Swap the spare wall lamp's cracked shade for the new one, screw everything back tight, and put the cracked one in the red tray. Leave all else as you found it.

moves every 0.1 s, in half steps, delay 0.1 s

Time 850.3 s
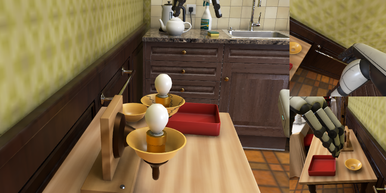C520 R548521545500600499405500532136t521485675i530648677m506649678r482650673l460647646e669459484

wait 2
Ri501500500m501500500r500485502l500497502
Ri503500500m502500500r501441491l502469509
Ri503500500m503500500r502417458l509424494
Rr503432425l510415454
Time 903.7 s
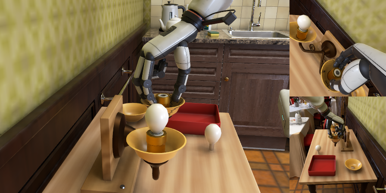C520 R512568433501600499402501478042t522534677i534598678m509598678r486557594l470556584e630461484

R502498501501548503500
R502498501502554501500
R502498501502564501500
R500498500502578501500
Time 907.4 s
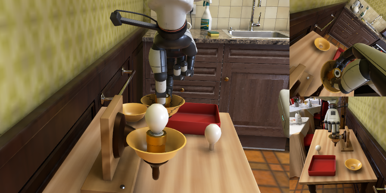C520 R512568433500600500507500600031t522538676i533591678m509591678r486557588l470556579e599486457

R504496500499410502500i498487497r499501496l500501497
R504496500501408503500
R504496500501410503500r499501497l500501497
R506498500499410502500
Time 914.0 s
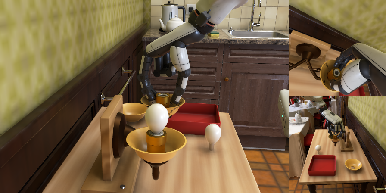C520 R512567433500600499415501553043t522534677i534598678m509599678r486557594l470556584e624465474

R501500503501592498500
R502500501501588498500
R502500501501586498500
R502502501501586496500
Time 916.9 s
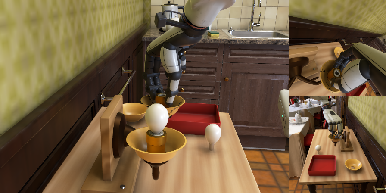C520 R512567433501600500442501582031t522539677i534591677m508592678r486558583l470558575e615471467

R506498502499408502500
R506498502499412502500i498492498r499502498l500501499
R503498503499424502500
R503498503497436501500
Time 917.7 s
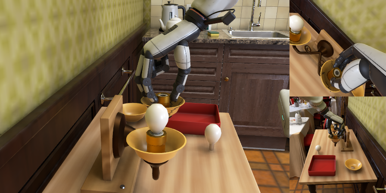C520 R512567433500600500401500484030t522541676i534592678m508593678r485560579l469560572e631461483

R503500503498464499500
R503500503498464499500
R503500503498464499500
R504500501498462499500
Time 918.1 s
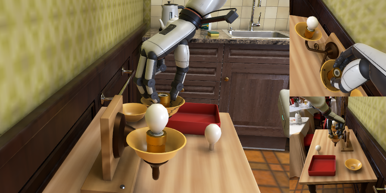C520 R512567433500600501410500457030t522541676i534593678m508593678r485560579l469560572e629461485

R504500501498458499500
R501500503499454497500
R502500501499450497500
R502500501498444499500
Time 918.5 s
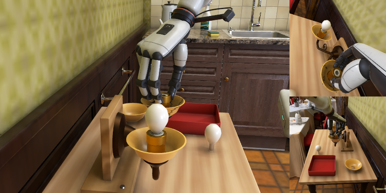C520 R512567433500600501427500431030t521541676i533592678m508593678r485560579l469560572e625462486

R504500501498438499500
R502500501499428497500
R501500503501420498500
R501498503501414498500
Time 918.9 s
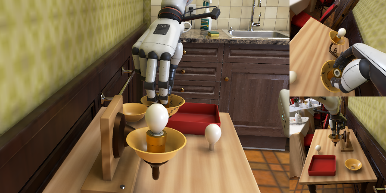C520 R512567433499600500467500406030t521541676i533592678m508592678r485560579l469560572e614467486

R501498503500412496500
R501498503500412496500
R502498501501418496500
R502498501503430497500
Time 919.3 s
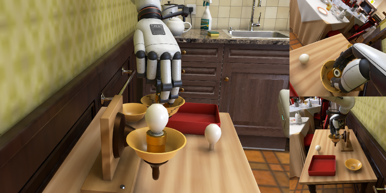C520 R512567433498600499531500405030t521541676i533592678m508593678r485560579l469560572e597479483

R502498501503452497500
R502498501501476496500
hold
R504498501
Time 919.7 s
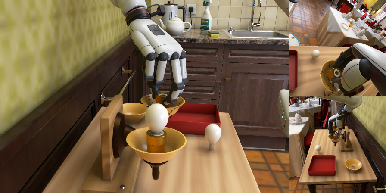C520 R512567433499600499564500423030t522540676i533592678m508592678r485560579l469560572e587489479

hold
Rt500513497i499495499m500493498
Rt500502500i500499500m500499500
Rt500499500i500501500m500501500
Rt500499500i500502500m500502500
R504500501502510501500t500499500i500502500m500502500
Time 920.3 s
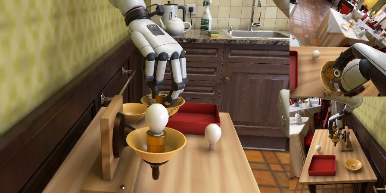C520 R512567433500600500564499423033t521538677i534593678m508593678r485560579l469560572e587489479

R504498501500530500500t500499500i500503500m500502500
R504496501499552502500t501497500i500503500m500504500
R503496503499570502500t501497499i500502500m500503500
R504496501499584502500r500498503l500499502
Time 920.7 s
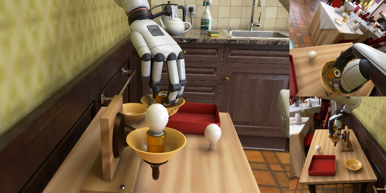C520 R512567433501600501546500411038t521536677i534596678m508596678r485560579l469560572e592484481

R504496501499590504500t500499500i500501500m501500500r500497509l501497507
R504496501498590506500r500500507l501498505
R504496501498584506500r500499504l501498506
R504496501499578504500r500500503l501498505
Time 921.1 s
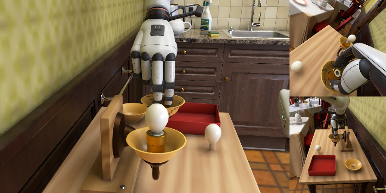C520 R512567433502600501483501401042t522534677i534598678m509598678r486558587l469557578e608470485

R504496501499572504500
R502496501500564504500r500500503l501500503
R502496501500556504500r500500503
R503496499500548504500r500500503
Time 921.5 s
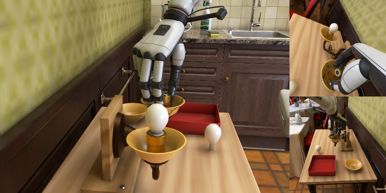C520 R512567433502600500434501425042t522534677i534598678m509598678r486558590l470555583e622464486

R503496499500544504500l500500501
R502496501501540503500r500499502
R504496501502536501500
R502496501501536503500
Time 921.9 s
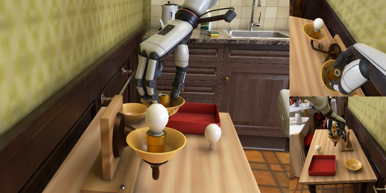C520 R512567433501600499413500451042t522534677i534598678m509598678r486557593l469556585e628461485

R503496499501536503500
R502496501502536501500
R500496500502540501500
R500498500502544501500
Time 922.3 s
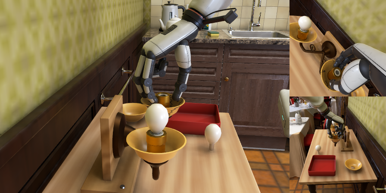C520 R512567433501600499403500477042t522534677i534598678m509598678r486557594l469556585e631461484

R500498500502550501500
R499496502501558503500
R501496503501568503500
R500496500502582501500
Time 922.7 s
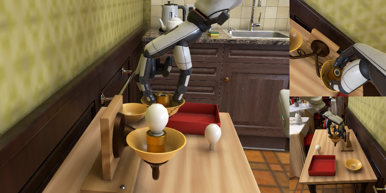C520 R512567433500600499402500521042t522534677i534598678m509598678r486557594l469556585e628462479

R500498500503590499500
R500498500503592499500
R499498502503590499500
R499498502503588499500
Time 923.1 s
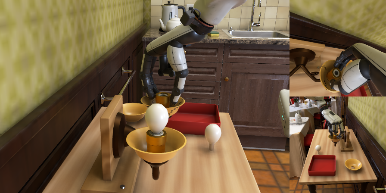C520 R512567433499600499430501572042t522534677i534598678m509598678r486557594l469556585e620467470

R502500501501590498500
R502500501501588498500
R502500501501584498500
R502502501499580497500
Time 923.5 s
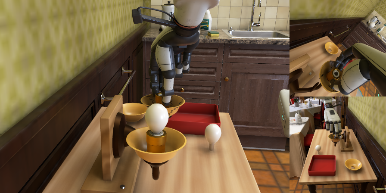C520 R512566433499600500490500599042t522534677i534598678m509598678r486557594l469556585e605480460

R502502501499570497500
R502502501499556497500
R502500501499536497500
R502500501500516500500
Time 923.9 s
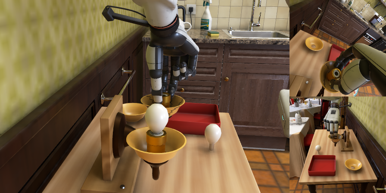C520 R512567433500600500544500590042t522534677i534598678m509598678r486557594l469556585e590497455

R504500501500504500500
hold
hold
Rt500505500i500495500m500494500
hold
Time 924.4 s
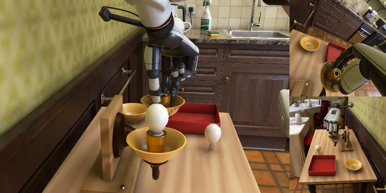C520 R512567433500600500547500588042t522534677i534598678m509598678r486557594l469556585e590498455

R502498501500498500500t500505500i500495500m500494499
Rt499500500i500495500m500494499
Ri500495500m500499499
R504498501500496500500t500502499i500500499m500499499
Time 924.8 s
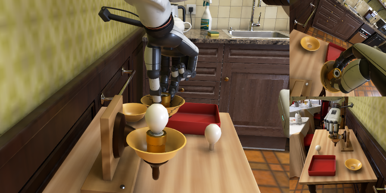C520 R512567433500600500546500589033t522538677i534592678m509593678r486557594l469556585e590498455

R504498501500482500500t501512498i499498499m500495498r500501498l501500498
R502496501500462500500t502519495i499494498m500491497r500500496l501500496
R504496501500442500500t501519495i499493498r500500496
R503496503499428502500t501520495i499492498m499490497r500500496l501501496
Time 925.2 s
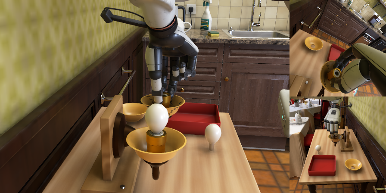C520 R512567433500600500533500594031t522539677i533591678m509592678r486557592l470556583e593494455

R503496503499420502500t501521494i499491497m499489496r500500496l501501496
R503496503499414502500t501523494i499491498r500501496
R504496501501412503500r500501496l500501497
R504496501501410503500r500501496l500501497
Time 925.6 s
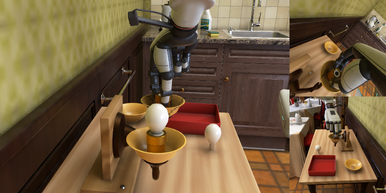C520 R512567433501600499475501597030t522539676i534590677m508591678r486557587l470557578e607478461

R504496501500410500500
R503496503499410502500i498491497r500501496l500501497
R505498504499408502500
R506498502499408502500
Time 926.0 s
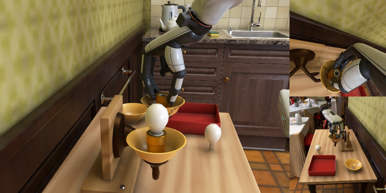C520 R512567433501600500420501560030t522540677i534590678m508591678r486558582l470558574e621466472

R506498502499420502500t500522494r499502499l500501499
R505500504497434501500
R503500503497444501500
R503500503498450499500i499489497r500502499
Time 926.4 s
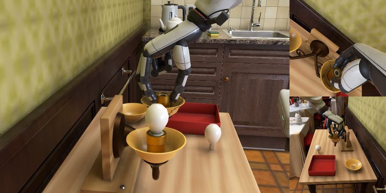C520 R512567433501600500400501499030t522541676i534591678m508592678r486560580l469560572e630461482

R503500503498456499500
R503500503498462499500
R503500503500464500500
R503500503500464500500
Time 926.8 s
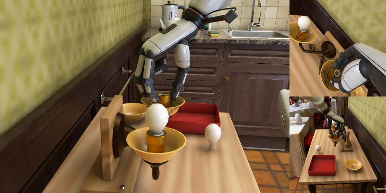C520 R512567433500600500404500471030t522541676i534591678m508592678r486561579l469560572e630461484

R503500503498464499500
R503500503498462499500
R503500503498460499500
R503500503499456497500
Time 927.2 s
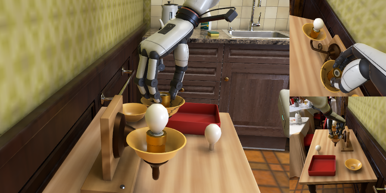C520 R512566433500600501416500446029t522541676i534591678m508592678r486561579l469560572e628462485

R501500503499450497500
R501498503498446499500
R501500503498438499500
R501500503499430497500
